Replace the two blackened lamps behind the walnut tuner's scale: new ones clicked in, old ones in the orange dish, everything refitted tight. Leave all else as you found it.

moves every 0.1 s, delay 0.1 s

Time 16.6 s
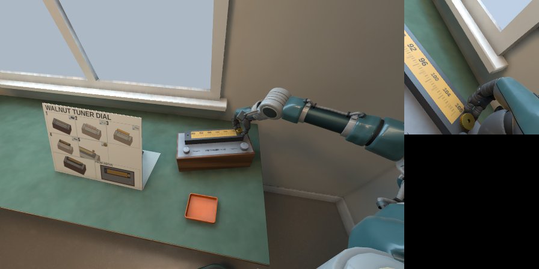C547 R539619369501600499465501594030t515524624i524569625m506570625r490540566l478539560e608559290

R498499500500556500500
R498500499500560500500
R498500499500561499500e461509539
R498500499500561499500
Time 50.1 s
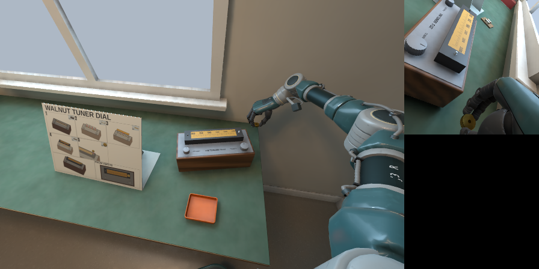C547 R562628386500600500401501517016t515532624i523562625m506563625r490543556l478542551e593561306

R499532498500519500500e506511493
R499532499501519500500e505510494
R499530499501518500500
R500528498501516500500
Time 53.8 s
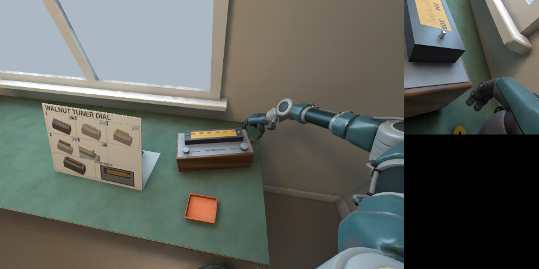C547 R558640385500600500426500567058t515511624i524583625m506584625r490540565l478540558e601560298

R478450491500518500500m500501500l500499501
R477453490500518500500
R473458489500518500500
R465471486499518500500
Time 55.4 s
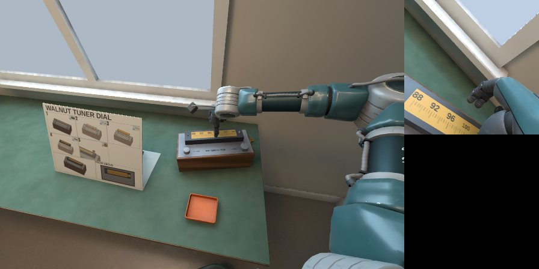C547 R511613367500600500492500600066t515506624i524587625m506587625r490540566l479539560e588544310

R499508499
R499517499
R499522498
R499520499t500504500i500497500m500497500
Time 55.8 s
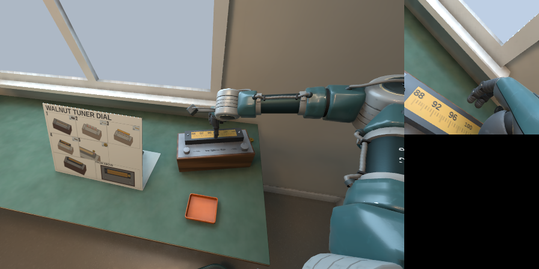C547 R511616367501600500491500600066t515506624i524587625m506587625r490540566l479539560e588545311

R500517498t500510500i500492500m500492500e498506502
R500514498t500502500i500499500m500499500e497503502
R500507499t500509500i499496500m500496500r500500499l500500499
R499502499t501518498i499492499m500492498r500500497l501500497
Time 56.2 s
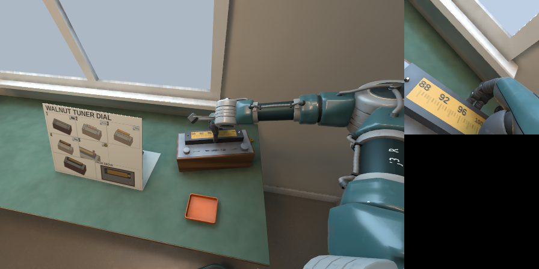C547 R511623367501600500491500600055t515512624i524582625m506583625r490540566l479539560e587548312

Rt502529494i499485498m500485497
Rt502528494i499486498r500500497l501501497
Rt502529493i499484498m500485497r500500497l501501497
R499498499
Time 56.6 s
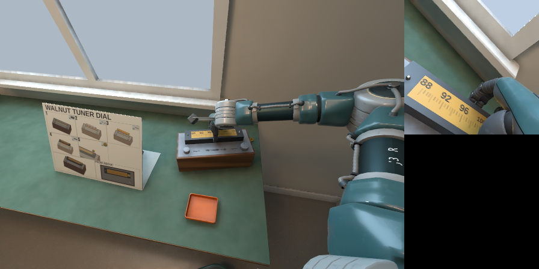C547 R511624367500600500491500600050t515515624i524581625m506581625r490540563l479539557e587548312

R499496499r500500497l500500498
R499490499l500500498
R499481499r500501497l500500498
R500473498500499500500
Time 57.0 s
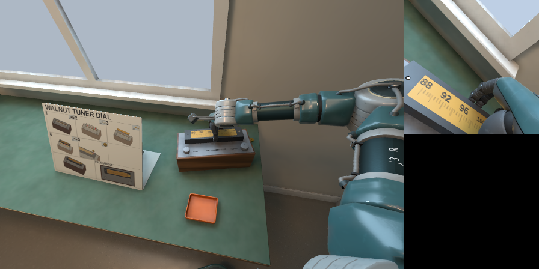C547 R511622367500600500491500600050t515515624i524580625m507581625r490540559l479540554e587547312

R502468495l500501498
R508471487500495500500
R517479474500490500500r499501499
R526488462500485500500e539502463
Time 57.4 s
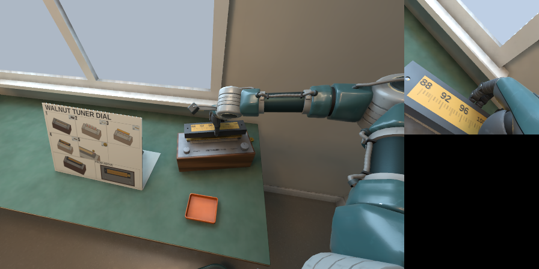C547 R513611365500600500489500599050t515515624i524580625m507581625r490541557l479541551e591543308

R531493455500482500500e544508453
R532494453499481500500r500502499l500501500e544513446
R532495452499480500500e542520439
R532495452499480500500e537523434
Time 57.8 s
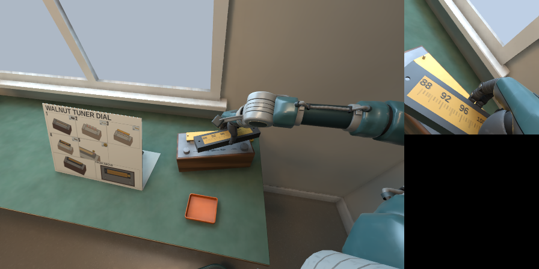C547 R524608349500600500467500594050t515515624i524580625m507581625r490542557l478541551e607547291

R532495452500480500500e531526429
R532495452500480500500e524531425
R533495452500480500500e515532425
R529500455499480500500e508529431
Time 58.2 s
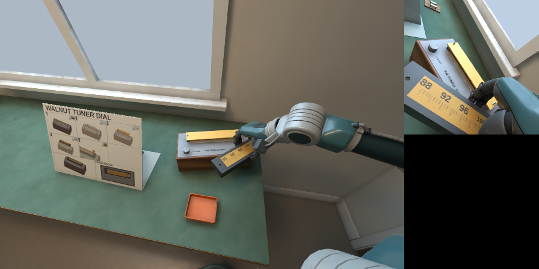C547 R537606330500600501442500582050t515515624i524580625m507581625r490543556l478542551e620557264

R524510460499481500500e502522440
R515523468499480500500e499515456
R507536475499480500500e499507471
R502544480499480499500e499502487
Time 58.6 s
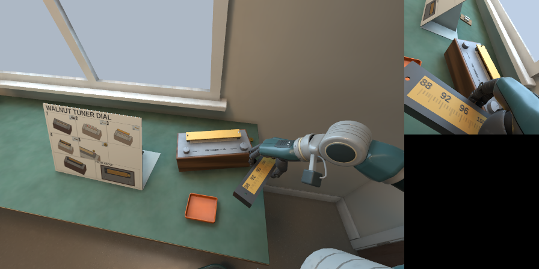C547 R547610315500600501422499563050t515515624i524580625m507581625r490543556l478542551e621566240

R500547482499481499500
R496547485500482500500e502488509
R490548491500485500500e503477531
R484549497500488499500e502476549
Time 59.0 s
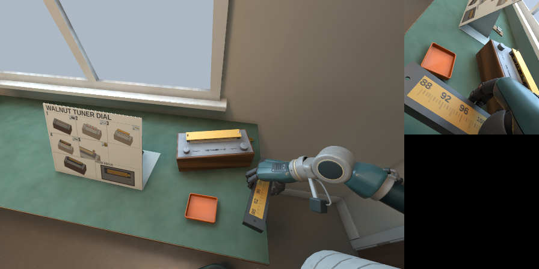C547 R548628307500600500408500540050t515515624i524580625m507581625r490543556l478542551e621565239

R481547501500491499500e497481560
R484539502500494500500e494489551
R490528501501496501500
R495517500
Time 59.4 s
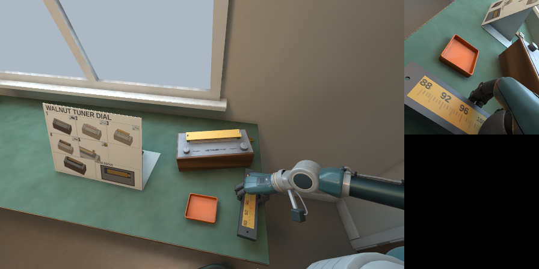C547 R542647307501600499404501527050t515515624i524580625m507581625r490543556l478542551e621557260

R498510498
R499505498t503529493
hold
hold
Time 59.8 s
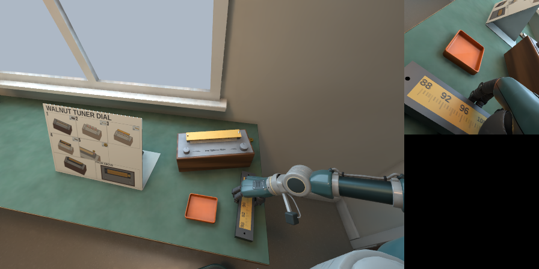C547 R541652307499600500403499526050t515515624i524580625m507581625r490543556l478542551e620557265

R499503499t502515498i499492500m499493499
Rt499500500i500500501m500499500
Rt500499500i500501500m500501500
Rt500499500i500502500m500502500
Rt500499500i500502499m500502500
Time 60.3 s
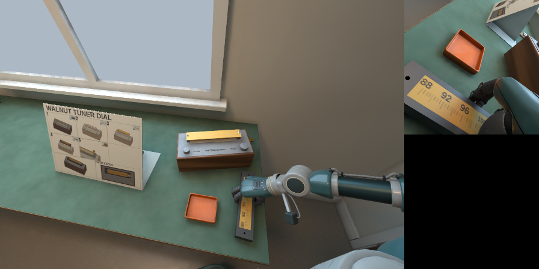C547 R541652307500600500403499526054t515513624i524582626m507582625r490543556l478542551e619557265

R499500498t500498500i500503500m500503500
Rt500493500i500506500m500506500r500498503l501498502
Rt500494500i500504500m500504500r500497504l501498503
R499499499t500496500i500501500m500501500r500498506l500498505
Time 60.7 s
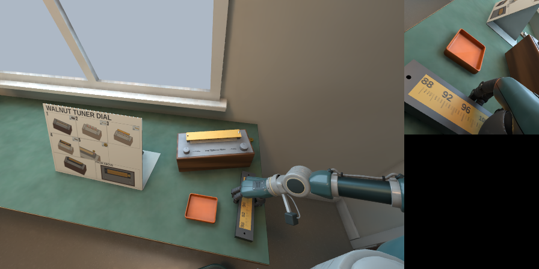C547 R541653307500600500403500526063t515509624i524587626m507587625r490542558l479541552e619557265

Rt500499500r500500504
R499496499r500500503
R499491499r500500502l501500502
R497483502500502500500t500505500i500496500m500495500r500500504l501500503
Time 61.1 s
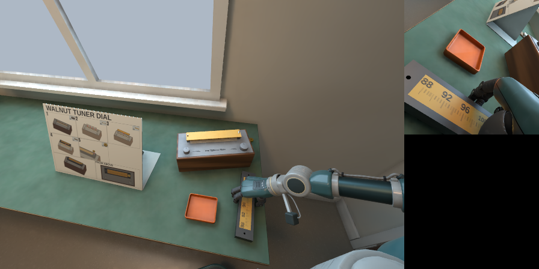C547 R541652307500600500403500526065t515507624i524587626m507587625r490541563l478539556e619557265

R495477506500505500500r500500503
R491473514500510500500t500505500i500496500m500495500
R488473522500515499500i500499500m500499500
R484473528500518499500t501511499i499495499m500495499r500500498l500500499
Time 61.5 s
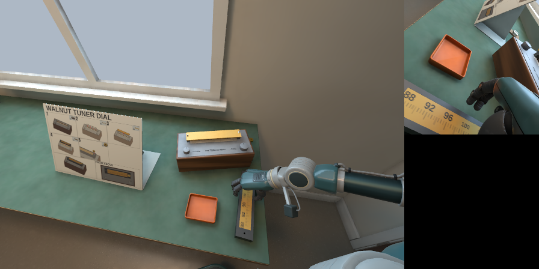C547 R539643311500600500406500535056t515512624i524583626m507582625r490540566l479539559e620557262

R483473529500519500500t500501500i500499500m500499500r500499500l500500501
R483473529500520500500t501511499i499493500m500493499r500500499l500500499
R484473529500520500500t500496500i500500501m500501500r500500501l500500501
R484473530500520500500
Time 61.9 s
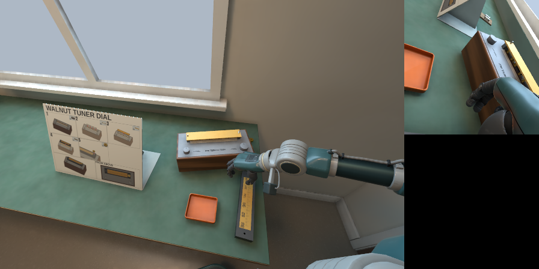C547 R533632323500600500419500558043t515519624i523578625m507577625r490540565l479539559e619556268

R484473529500520500500i501503500m500503501
R484475530500520500500
R483478531501520500500
R482482533501520500500
